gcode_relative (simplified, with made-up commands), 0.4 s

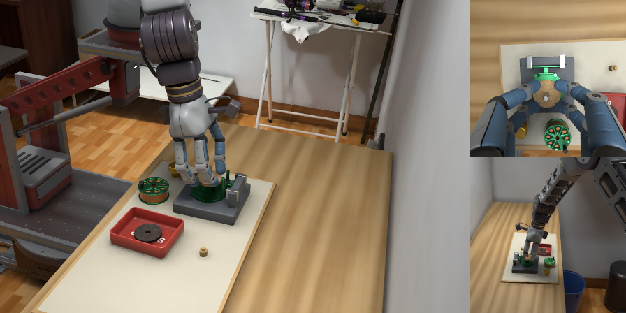R 676 -496 72, 25 4 -97, 5 -100 -3, 20, tips 19 -18 146, 18 18 146, -18 18 146, -18 -20 146. Base. Camera 964 -1209 561, -27 82 -51, 94 34 4

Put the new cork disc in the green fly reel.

G91 G1 X0.0 Y0.0 Z-9.4 A0.0 B0.0 C0.0 S4.9
